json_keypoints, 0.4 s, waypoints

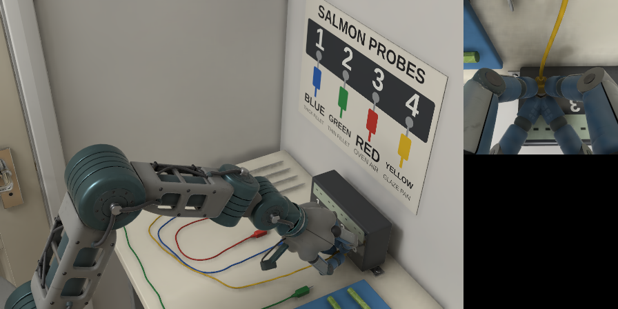R 723 -182 942, 69 -5 -72, 57 65 49, 8, tips 0 -17 156, 19 0 157, 0 9 152, -9 0 152. Camera 69 -826 1826, 43 68 -59, 85 -53 0
{"arm": {"points": [640.8, -175.7, 1028.8, 715.5, -191.2, 935.2, 731.3, -173.1, 948.8], "thumb": [0.0, -17.2, 156.1], "index": [18.7, 0.0, 156.5], "middle": [0.0, 9.5, 152.4], "ring": [-9.5, 0.0, 152.4]}}

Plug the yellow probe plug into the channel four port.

{"arm": {"points": [653.2, -174.7, 1024.8, 730.5, -188.8, 933.6, 742.0, -175.8, 943.5], "thumb": [0.0, 0.9, 146.1], "index": [-10.4, 0.0, 137.4], "middle": [0.0, -9.6, 139.4], "ring": [9.6, 0.0, 139.4]}}
